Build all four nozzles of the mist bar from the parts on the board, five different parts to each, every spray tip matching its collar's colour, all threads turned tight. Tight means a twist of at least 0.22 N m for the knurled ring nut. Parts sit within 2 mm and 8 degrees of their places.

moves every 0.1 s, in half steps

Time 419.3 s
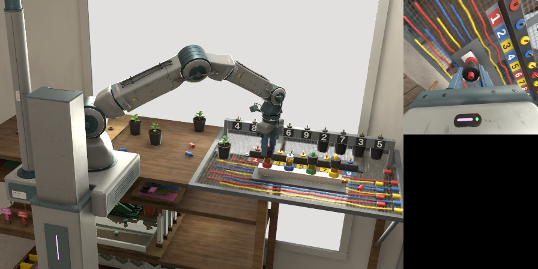C523 R571710707500600500575500566036e500616670

R502500505501610498500
R503500503501610498500
R503500503499610497500
R503500503499610497500e493496523
R503500503499610497500
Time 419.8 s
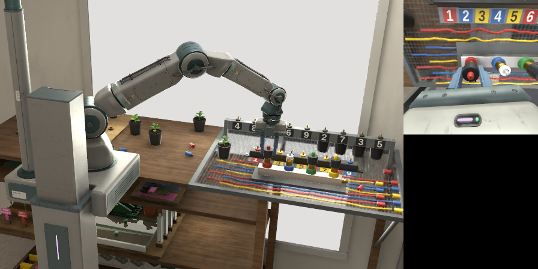C523 R572710707499600500597501474036e499615677

R503500503499610497500
R504500501499610497500
R502500501499610497500
R502500501497610497500
R502500501497610497500
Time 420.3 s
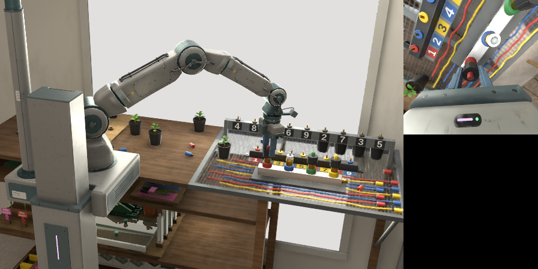C523 R572710707499600501541501409036e497614684

R502500501497610497500
R500500500497610497500
R500500500497610497500
R500500500496610499500
R498500499496610499500
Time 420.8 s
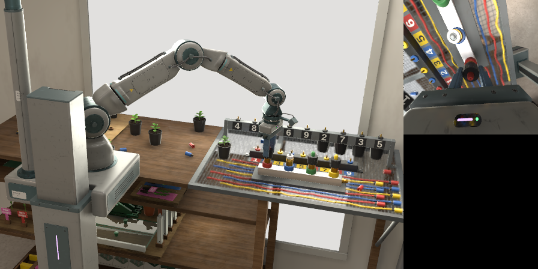C523 R572710707500600501439501421036e494614691

R498500499496610499500
R498500499498608499500
R498500499498608499500
R497498501498602499500
R497498501498566499500
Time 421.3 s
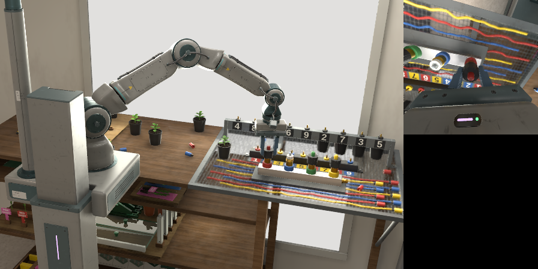C523 R572711706500600501400500502036e492616698

hold
hold
hold
R498498499500500500510
R498498499500500500509
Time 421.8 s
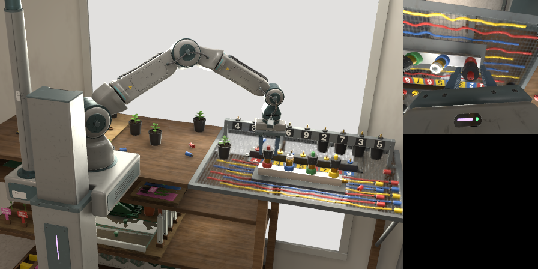C523 R572710707500600501400500507046e492616699

hold
hold
R502500501498476499500
R503500499499434502500
R503500499499404502500
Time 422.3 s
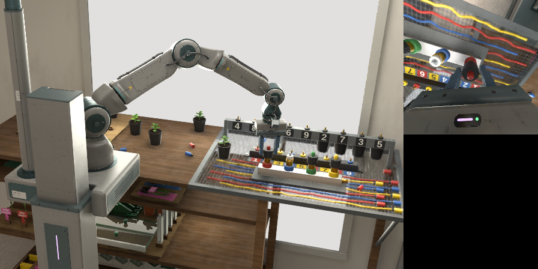C523 R572710707500600500401500486045e492616698

R503500497499394502500
R502500501502392501500e511492466
R501500503502390501500
R502498501502390501500
R501500503499392502500
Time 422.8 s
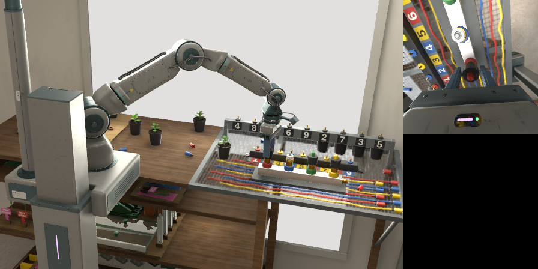C523 R572710707500600500456500410045e495614690

R501500503499392502500
R501500503499392502500
R499500502502392501500
R499500502502392501500
R499500502500392500500
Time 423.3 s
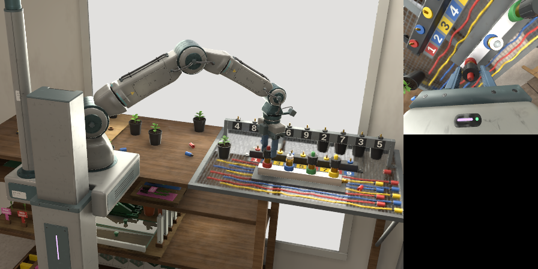C523 R572710707500600500559500419045e497614684

R499500502499392502500
R497500503499392502500
R497500501500392500500
R497500501502392501500
R497500501501392503500
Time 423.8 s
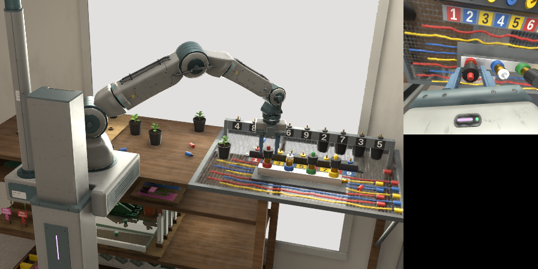C523 R572710708500600500600500504045e499615677

R497500501499392502500e510508468
R498500499500392500500
R499498497500392500500
R498500499502392501500
R497500501502392501500
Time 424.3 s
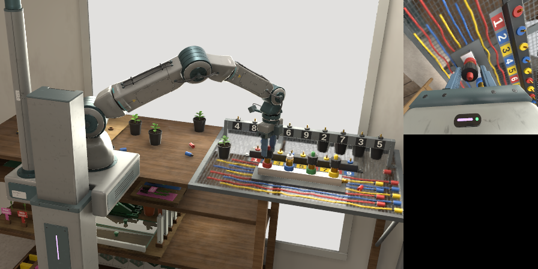C523 R571710707500600500552500585045e501617669

R499500497500392500500
R499500497500414500500
R498500499500456500500
hold
hold
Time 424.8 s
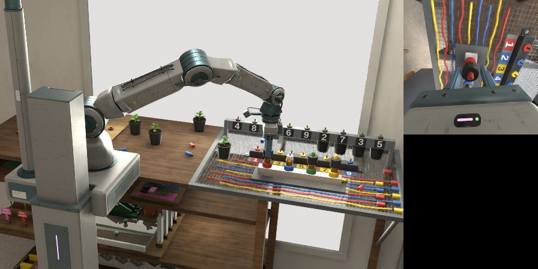C523 R571710707500600500506500600045e502618665

hold
R500500500500500500481
hold
hold
hold
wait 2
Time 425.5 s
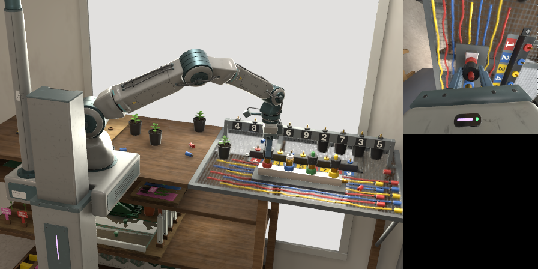C523 R571710707500600500506500600036e502618665

R500500504500544500500
R500500504500586500500
R502500505500606500500
R502500505500608500500
R502500505501610498500
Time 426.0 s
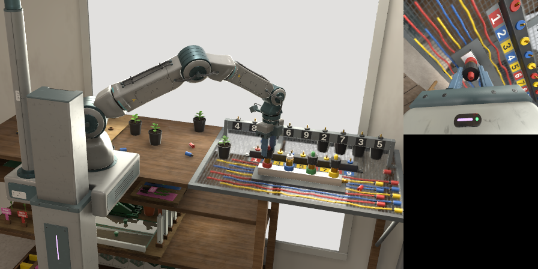C523 R571710707500600500574500567036e501616670

R502500505499608497500
R503500503499608497500
R503500503501608498500
R503500503501610498500e496498522
R504500501499610497500
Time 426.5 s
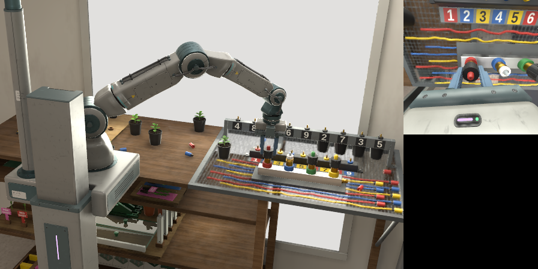C523 R572710707499600500597501476036e499615677

R504500501499608497500
R504500501499608497500
R504500501499608497500
R504500500499608497500
R503500499497608497500
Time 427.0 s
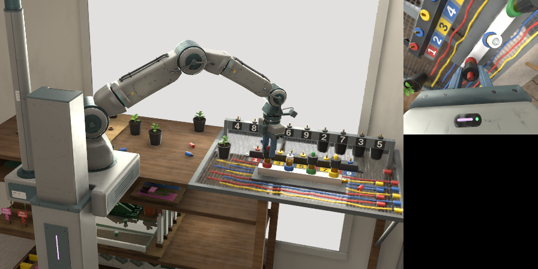C523 R572711707499600501545501411036e497614683

R503500499497610497500
R503500499497610497500
R501500498496608499500
R501500498496608499500
R501500498496608499500
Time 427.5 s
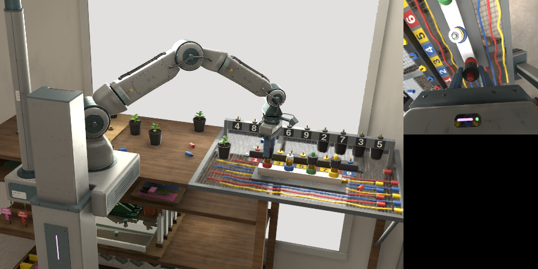C523 R572711707500600501443501418036e495614691

R499500497496608499500
R498500499496608499500
R498500499496608499500
R498500499498604499500
R498500499498578499500
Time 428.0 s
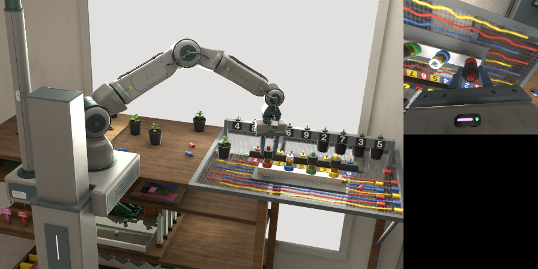C523 R572711706500600500400500498036e492616698

R498500499498550499500e497502507
R498500499500536500500
R498500499500534500500
R498500499500534500500
R498500499500532500500
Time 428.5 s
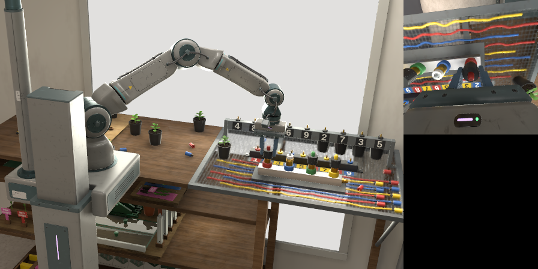C523 R572711706500600500404500529036e492617700

R497500501500522500500
hold
R498500499
hold
R498500499500502500512
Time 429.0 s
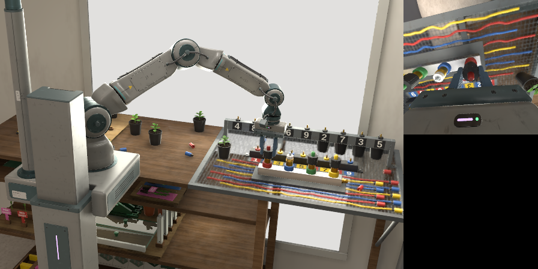C523 R572711706500600500406500535035e492617701

hold
hold
hold
R500478500
R497454501497498501500
R488426510497496501500
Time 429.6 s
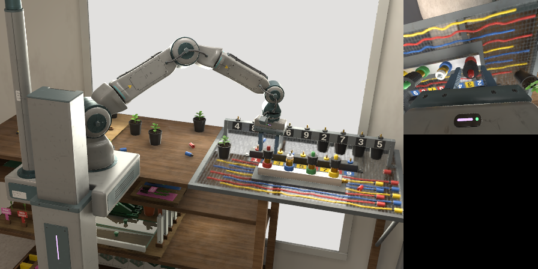C523 R571708706500600500407500536047e490615701

R471418521500492500500
R442438540500488500500
R417470554500484500500
R406492567500482500500
R404500568500482500487
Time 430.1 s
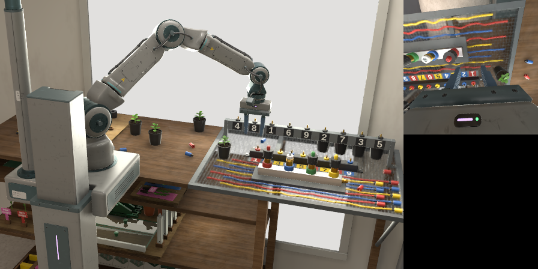C523 R555694718500600500403500525047e476600705

R402502566499480502500
R404502566499480502500
R404502566500478500500
R404502566500478500500
R404502566500478500500
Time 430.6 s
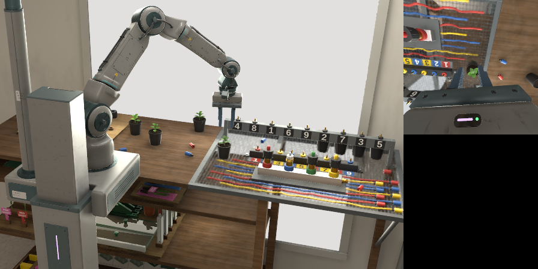C523 R530695735500600500400500506034e459591710

R404502566499478502500
R404502566499476502500
R404502566500476500500
R404502568500476500500
R404502566500476500500
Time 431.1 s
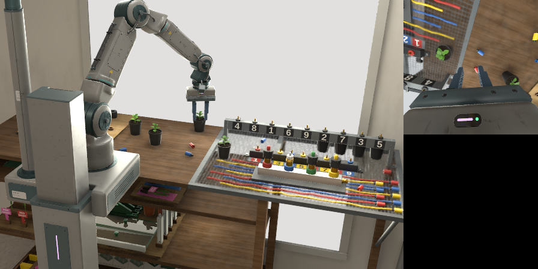C523 R504695752501600499401500485034e445586713

R404502566501476503500e461490507
R404502566501476503500e465494508
R404502566500476500500e462498511
R404502566500476500500
R404502568500474500500
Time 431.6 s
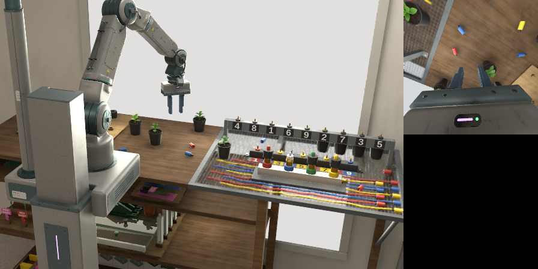C523 R481696768500600499406500466034e434585716

R404502566500474500500
R404504566500474500500
R404504566501476503500
R404502566501476503500
R404502566500476500500
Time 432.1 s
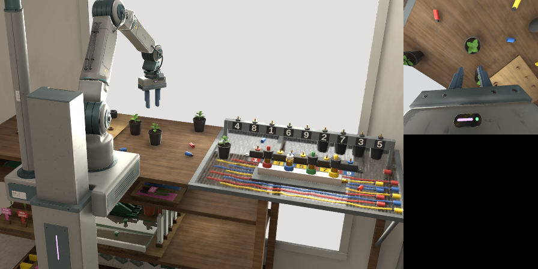C523 R454697787500600499418499443034e424588722

R404502566500474500500
R402504566500476500500
R406504567500476500500
R404504566500476500500
R404504566502476501500
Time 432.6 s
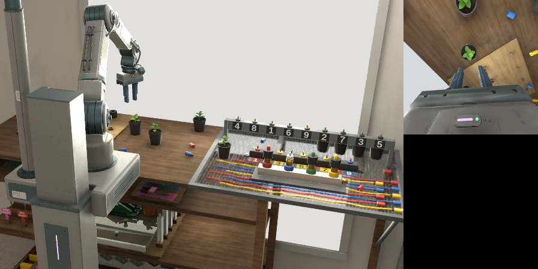C523 R428697804500600499433499426034e414595730

R404502566502478501500
R404502566500478500500
R404504566500478500500
R404510566502478501500
R405516564501480503500
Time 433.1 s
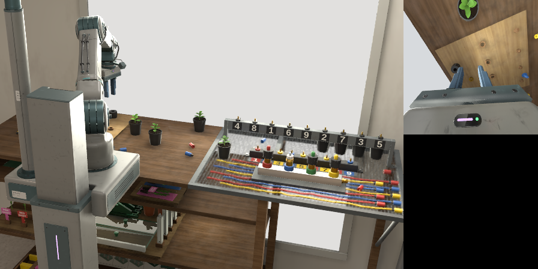C523 R405698820500600499447499415034e404609740

R408528561499480502500
R415544560500480500500
R428566550502482501500
R445582537502482501500
R468576522502484501500
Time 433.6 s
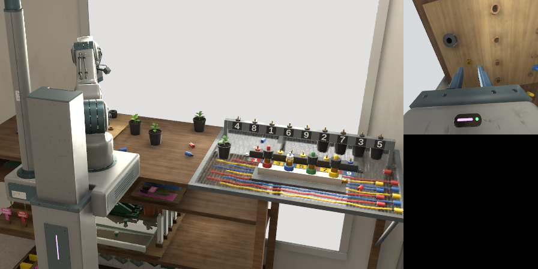C523 R382712835500600499465499406034e396636751

R488558510502488501500
R497528503502494501500
R500510500
hold
hold
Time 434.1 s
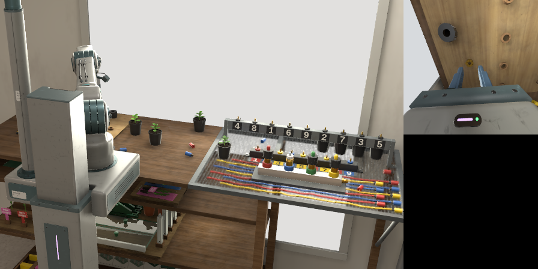C523 R380720836500600500470500405034e396642752

R501512503
R501528503
R501544503
R501548503
R502542501
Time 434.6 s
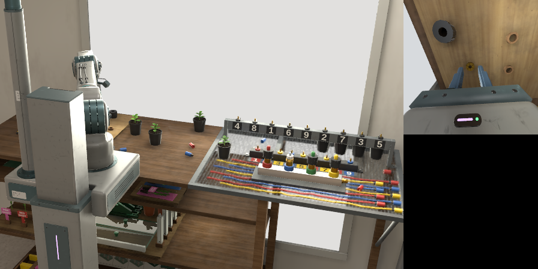C523 R381728837500600500470500405034e396648753

R500528500
R500512500
hold
hold
hold
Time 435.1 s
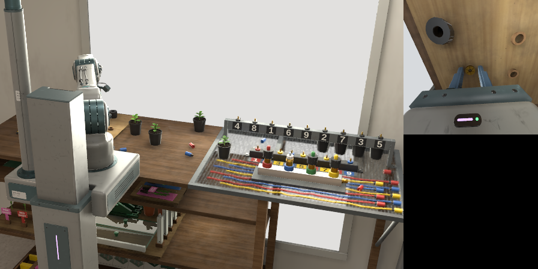C523 R381732837500600500470500405034e396651753

R500500500500498500484
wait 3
R500500500500500500494
hold
hold
R500486500
R500466500
